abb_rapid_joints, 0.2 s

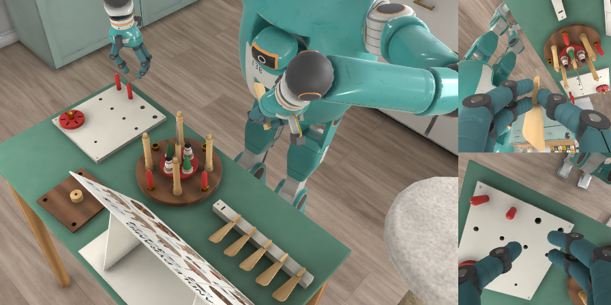R joints 58 97 -48 127 99 -79 -66, 341 -336 135, -2 7 -100, -38 92 8, 28, tips 0 -23 146, 12 22 147, -12 22 147. L joints 104 70 -68 87 -45 98 13, 432 174 337, -29 -41 -86, 81 -59 0, 1, tips 0 10 145, 12 -8 146, -12 -8 147. Torso joints 471. Base. Camera 1012 501 976, -54 -39 -75, -62 78 4
T_ROB_R: MoveAbsJ [57.8,97.2,-48.4,126.7,99.3,-78.8,-66.3], vmax, fine, tool0;
T_ROB_R: g_MoveTo 28.1;
T_ROB_R: Set_thumb [0.0,-23.0,145.6];
T_ROB_R: Set_index [11.5,22.1,146.6];
T_ROB_R: Set_middle [-11.5,22.3,146.8];
T_ROB_L: MoveAbsJ [103.9,69.7,-67.6,87.2,-45.4,98.2,13.1], vmax, fine, tool0;
T_ROB_L: g_MoveTo 1.1;
T_ROB_L: Set_thumb [0.0,10.0,145.3];
T_ROB_L: Set_index [11.5,-8.4,146.5];
T_ROB_L: Set_middle [-11.5,-8.1,146.7];
Set_torso [470.5];
Set_base [0.0,0.0,0.0];

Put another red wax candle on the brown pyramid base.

T_ROB_R: MoveAbsJ [51.4,100.2,-50.7,124.0,97.0,-71.9,-73.8], vmax, fine, tool0;
T_ROB_R: g_MoveTo 27.9;
T_ROB_R: Set_thumb [0.0,-22.5,145.9];
T_ROB_R: Set_index [11.5,22.5,146.9];
T_ROB_R: Set_middle [-11.5,22.6,146.8];
T_ROB_L: MoveAbsJ [103.9,69.6,-67.6,87.1,-45.5,98.3,13.1], vmax, fine, tool0;
T_ROB_L: g_MoveTo 0.0;
T_ROB_L: Set_thumb [0.0,0.9,141.1];
T_ROB_L: Set_index [11.5,-0.7,143.4];
T_ROB_L: Set_middle [-11.5,1.7,142.0];
Set_base [-0.1,0.0,0.0];
